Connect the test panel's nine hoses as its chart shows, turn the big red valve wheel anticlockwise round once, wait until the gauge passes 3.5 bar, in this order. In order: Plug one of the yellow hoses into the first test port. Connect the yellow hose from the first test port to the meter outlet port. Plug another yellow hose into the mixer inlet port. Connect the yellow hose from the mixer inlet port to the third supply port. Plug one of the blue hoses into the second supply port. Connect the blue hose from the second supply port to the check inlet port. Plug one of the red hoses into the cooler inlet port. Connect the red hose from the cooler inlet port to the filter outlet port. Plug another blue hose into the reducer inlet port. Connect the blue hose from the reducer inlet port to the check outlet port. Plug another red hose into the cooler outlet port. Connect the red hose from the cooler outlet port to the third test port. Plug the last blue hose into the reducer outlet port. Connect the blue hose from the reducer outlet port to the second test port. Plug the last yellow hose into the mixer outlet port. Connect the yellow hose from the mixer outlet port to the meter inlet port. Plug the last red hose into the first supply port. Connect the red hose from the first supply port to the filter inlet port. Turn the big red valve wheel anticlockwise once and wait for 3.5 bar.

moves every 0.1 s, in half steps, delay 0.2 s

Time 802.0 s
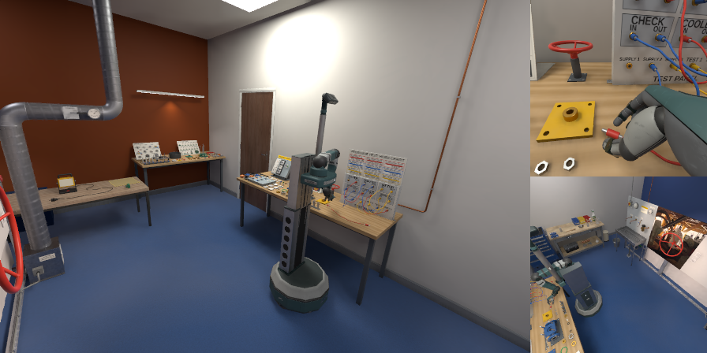C517 R674721779482580557596502527014t515527624i515568626m506543574e665594753

hold
hold
hold
hold
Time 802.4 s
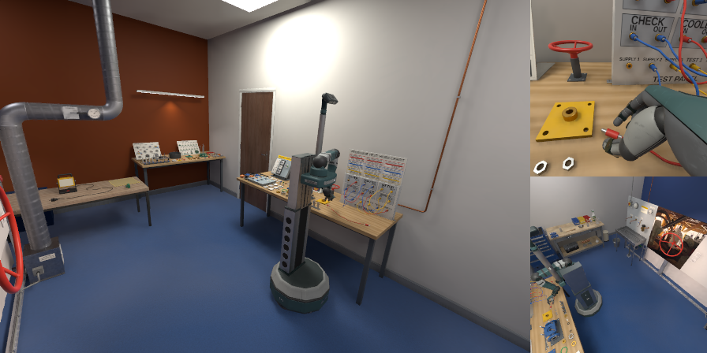C517 R674721779483580557596502527014t515527624i515568626m506543574e666594752

R500502500
R506510503
R511518505500502500500
R517526511
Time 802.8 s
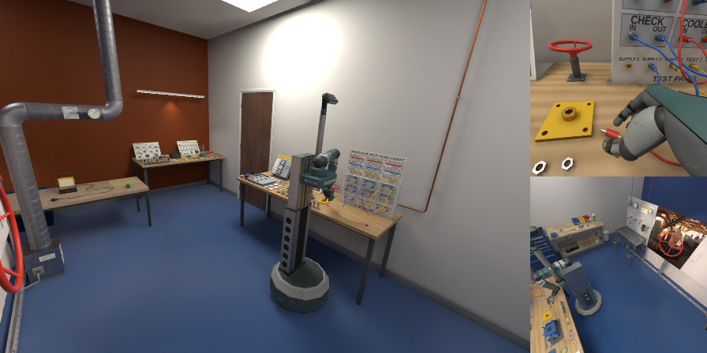C517 R675722779483580557596501527014t515527624i515568626m506543574e666595752

R521534512501504501500
R524538512
R521540510500504500500
R516536507
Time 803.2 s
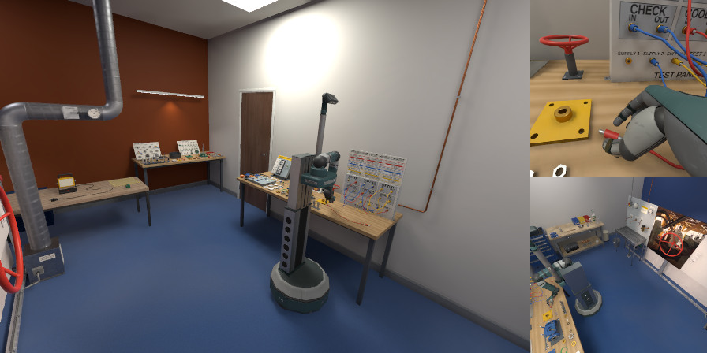C517 R678728782484580558597502525014t515527624i515568626m506543574e667600752

R510530504
R506522500
R503516497
R501508499
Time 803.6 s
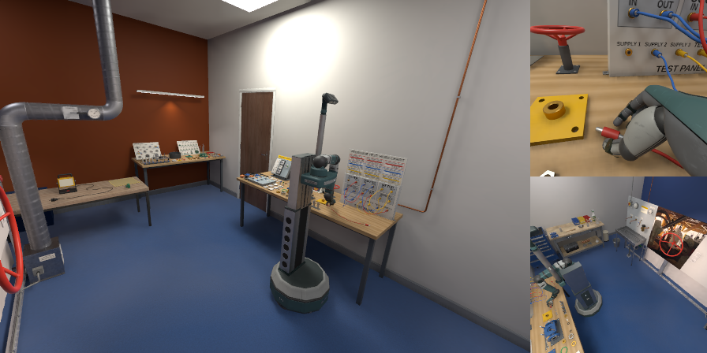C517 R681736783484580558597502524014t515527624i515568626m506543574e668607751

R499504499500500500500
hold
hold
Rt500504501i500495500
Ri500494500
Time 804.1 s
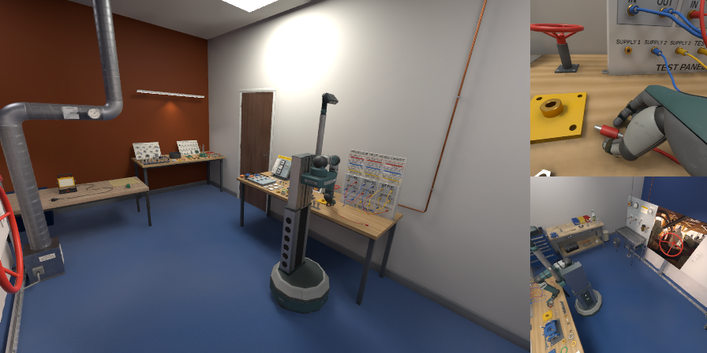C517 R682737783485579559597501524013t515527624i516567626m506543574e668609750

Rt500504500
Rt500506499i500492499
Rt500506499i501493499
R499502499i501494500
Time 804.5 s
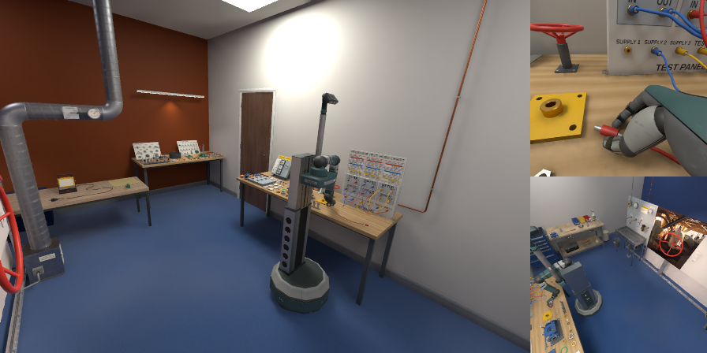C517 R681737783485579559597501524008t516530625i516562626m506543574e668609750

Rt500503499i501495498
R499500499t500510497i501488496m500500497
R499496499t502518494i503482492
R499490499t501514495i502487495m500500497
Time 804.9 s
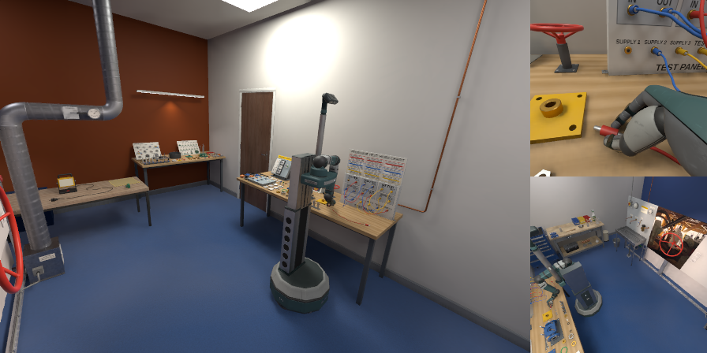C517 R682737783485579559597502524004t516532624i516558626m506544574e668609750

R499480499t501508497i501493497m500500497
R500470500m500500497
R499464501t501508498m500500497
R499464501m500500497
